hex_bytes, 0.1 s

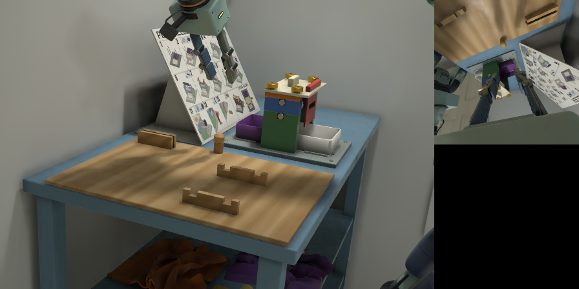R 19 199 1132, 32 81 49, -85 2 52, 42. Base. Camera 1262, 2 31 95, 100 -6 0

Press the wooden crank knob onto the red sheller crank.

8F980E86E7F8768817B25800800800
